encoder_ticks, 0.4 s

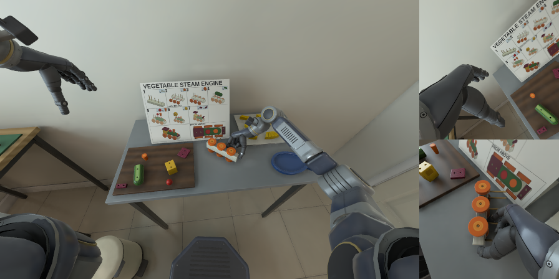R joints 34 62 -70 66 88 -82 -5, 509 -101 34, -55 20 -82, 69 66 -30, 41, tips 15 9 124, 15 86 126, 6 44 74, -10 40 66, -21 39 60. L joints 74 95 -43 91 84 -102 16, 452 386 358, 0 0 -100, -100 0 0, 96, tips 15 12 123, 21 -106 124, 4 -106 125, -13 -107 122, -28 -104 102. Torso joints 579. Base. Camera 112 4 578, 66 2 -75, 3 -100 0
2434,2756,1252,2800,3044,1121,1996,41,15,9,124,15,86,126,6,44,74,-10,40,66,-21,39,60,2885,3128,1559,3087,3007,892,2233,96,15,12,123,21,-106,124,4,-106,125,-13,-107,122,-28,-104,102,579,0,0,2048

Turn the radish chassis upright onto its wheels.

2436,2752,1250,2804,3041,1123,1997,34,15,11,125,15,78,126,6,44,74,-10,40,67,-21,39,59,2885,3128,1559,3087,3007,892,2233,96,15,12,123,21,-106,124,4,-106,125,-13,-107,122,-28,-104,102,579,0,0,2048
